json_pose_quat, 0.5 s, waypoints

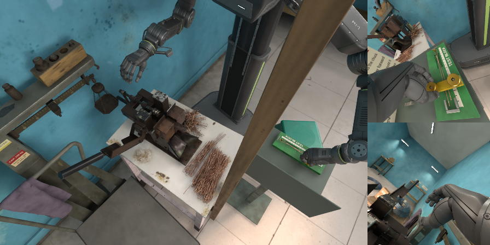R 537 -83 285, 64 18 -75, 72 20 67, 35, tips 12 15 105, 18 63 106, 3 63 105, -10 64 102, -23 65 92. L 205 568 78, -5 9 -99, -45 89 10, 22, tips 16 -21 105, 20 -56 105, 4 -56 104, -8 -34 48, -18 -34 44. Base. Camera 771 460 925, -33 -38 -87, -73 69 -2
{"right": {"position": [0.537, -0.083, 0.285], "rotation": [0.217, 0.567, 0.742, 0.284], "gripper": 0.035, "thumb": [0.012, 0.015, 0.105], "index": [0.018, 0.063, 0.106], "middle": [0.003, 0.063, 0.105], "ring": [-0.010, 0.064, 0.102], "little": [-0.023, 0.065, 0.092]}, "left": {"position": [0.205, 0.568, 0.078], "rotation": [0.014, 0.235, -0.971, -0.049], "gripper": 0.022, "thumb": [0.016, -0.021, 0.105], "index": [0.020, -0.056, 0.105], "middle": [0.004, -0.056, 0.104], "ring": [-0.008, -0.034, 0.048], "little": [-0.018, -0.034, 0.044]}, "base": [0.000, 0.000, 0.000]}

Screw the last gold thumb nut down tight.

{"right": {"position": [0.537, -0.082, 0.285], "gripper": 0.036, "thumb": [0.012, 0.015, 0.104], "index": [0.018, 0.064, 0.105], "ring": [-0.010, 0.063, 0.102]}, "left": {"position": [0.206, 0.568, 0.078], "rotation": [0.014, 0.240, -0.969, -0.048], "gripper": 0.033, "thumb": [0.014, -0.016, 0.104], "index": [0.020, -0.062, 0.105], "middle": [0.005, -0.062, 0.105], "ring": [-0.008, -0.035, 0.052], "little": [-0.018, -0.033, 0.048]}}
